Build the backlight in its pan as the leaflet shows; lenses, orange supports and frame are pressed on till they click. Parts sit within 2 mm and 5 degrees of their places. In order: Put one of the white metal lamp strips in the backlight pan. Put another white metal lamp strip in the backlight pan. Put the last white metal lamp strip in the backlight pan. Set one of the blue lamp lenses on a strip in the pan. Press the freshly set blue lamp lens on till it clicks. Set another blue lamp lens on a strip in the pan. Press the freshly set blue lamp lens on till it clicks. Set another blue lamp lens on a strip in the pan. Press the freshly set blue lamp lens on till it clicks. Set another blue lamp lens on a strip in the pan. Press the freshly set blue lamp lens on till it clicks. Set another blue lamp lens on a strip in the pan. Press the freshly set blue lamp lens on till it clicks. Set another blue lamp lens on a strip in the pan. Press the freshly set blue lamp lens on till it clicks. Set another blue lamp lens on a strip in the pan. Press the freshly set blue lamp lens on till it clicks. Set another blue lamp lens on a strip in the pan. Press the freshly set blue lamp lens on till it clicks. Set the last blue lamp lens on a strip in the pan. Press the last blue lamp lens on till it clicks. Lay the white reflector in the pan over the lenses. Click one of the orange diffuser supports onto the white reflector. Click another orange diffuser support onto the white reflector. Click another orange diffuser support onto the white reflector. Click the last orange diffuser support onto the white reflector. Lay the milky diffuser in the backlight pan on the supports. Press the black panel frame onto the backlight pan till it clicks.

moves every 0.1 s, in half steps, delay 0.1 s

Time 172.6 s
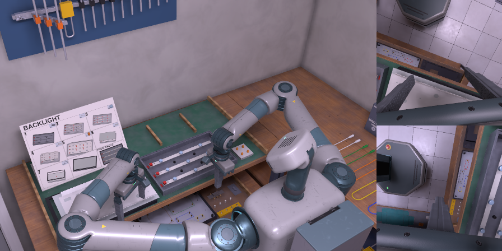C540 R541829544500600500447500585000e607746595 L455820504500600500452500412128e429748423

hold
hold
hold
hold
hold
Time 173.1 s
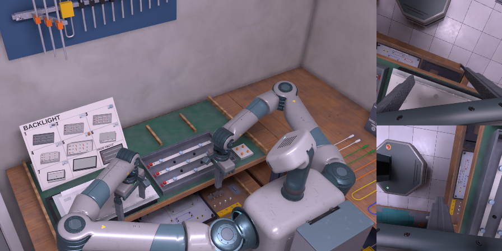C540 R542829544500600500447500585000e607746595 L456820504500600500452500412128e430748423

hold
R514496519 L498502504508488501460
R524494542 L491508511518476500460
R542492574 L482514518532458501460
R556490599 L474518525544444502460
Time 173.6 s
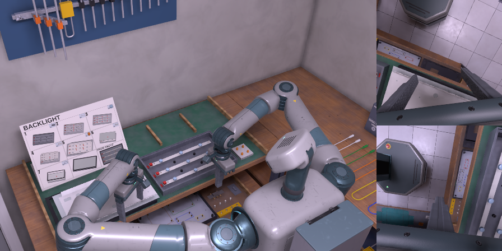C540 R544828549500600500447500585000e613746597 L454821505499600507462507408086e430750419

R566488618 L468520525551436503460
R571486627e626502515 L467520528555430502460
R574486631e624502509 L465520528557430502463
R574486633e619504504 L465518528556428500500
R574486633e608506499 L462520526556430500500
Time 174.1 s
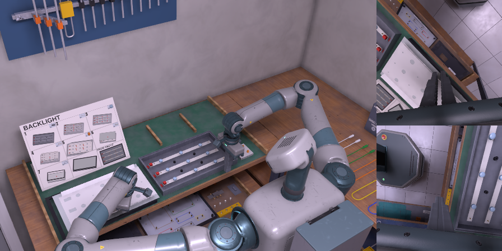C540 R556826571500600500447500585000e638747600 L448825510488593536500536407009e432758403

R572486633e602506496 L464522524556432500500
R572486635e590506493 L466528520550440501500
R574486633 L473536515542450502500
R574486633 L483540510528466501500
R574486633 L492540505516480500500
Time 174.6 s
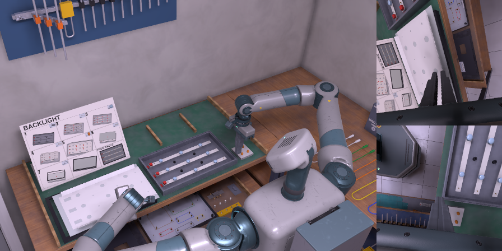C540 R569824597500600499447500585000e656748599 L441831514468577555535564431009e433764399

R574486633 L496528502
R574486633
R572486629e529502493
R569486622
R557488603
